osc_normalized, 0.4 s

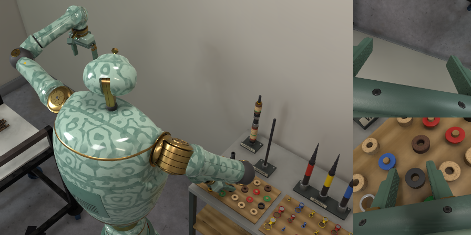R 395 -302 44, 55 -54 -64, -69 -72 1, 41. L 372 459 478, 0 0 -100, 0 100 0, 110. Base. Camera -656 -718 1536, 60 40 -69, 55 -84 -1

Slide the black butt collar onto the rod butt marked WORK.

[0.001, -0.003, -0.093, 0.000, 0.000, 0.000, 0.25, 0.000, 0.000, 0.000, 0.000, 0.000, 0.000, -1.00, 0.000, 0.000, 0.000]
